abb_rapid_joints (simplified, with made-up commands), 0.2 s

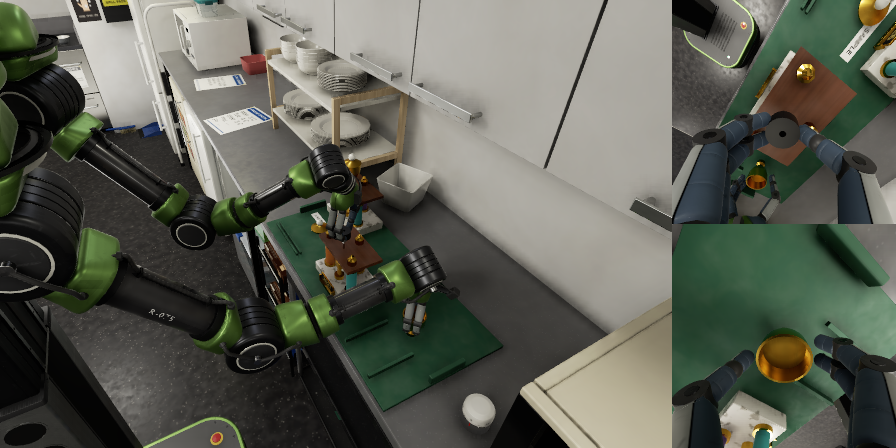R joints 6 31 72 30 -75 130, 699 -233 1076, 0 0 -100, -73 -68 0, 66, tips 0 -42 146, 12 41 146, -12 41 147. L joints -28 33 89 -33 -97 -134, 629 0 1200, -1 0 -100, 87 50 0, 27, tips 0 22 145, 12 -22 147, -12 -21 146. Torso joints 827. Base. Camera 241 -701 1856, 36 70 -62, 89 -46 -1
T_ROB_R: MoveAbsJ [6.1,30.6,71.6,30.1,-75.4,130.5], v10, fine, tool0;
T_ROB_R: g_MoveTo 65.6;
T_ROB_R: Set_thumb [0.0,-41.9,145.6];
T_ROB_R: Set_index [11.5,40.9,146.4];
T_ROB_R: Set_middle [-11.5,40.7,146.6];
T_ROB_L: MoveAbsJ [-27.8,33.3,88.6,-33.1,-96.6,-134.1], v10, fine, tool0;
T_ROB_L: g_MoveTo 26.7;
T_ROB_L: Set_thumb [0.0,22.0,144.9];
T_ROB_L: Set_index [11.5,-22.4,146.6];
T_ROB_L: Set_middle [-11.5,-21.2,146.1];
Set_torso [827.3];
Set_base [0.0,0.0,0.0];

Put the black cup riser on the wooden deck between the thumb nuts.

T_ROB_R: g_MoveTo 66.0;
T_ROB_R: Set_thumb [0.0,-42.2,145.6];
T_ROB_R: Set_index [11.5,41.2,146.4];
T_ROB_R: Set_middle [-11.5,41.1,146.6];
T_ROB_L: MoveAbsJ [-27.6,33.1,86.8,-32.8,-95.8,-133.7], v50, fine, tool0;
T_ROB_L: g_MoveTo 12.2;
T_ROB_L: Set_thumb [0.0,14.5,142.6];
T_ROB_L: Set_index [11.5,-14.6,144.6];
T_ROB_L: Set_middle [-11.5,-15.9,144.6];
Set_base [-0.1,0.1,0.0];
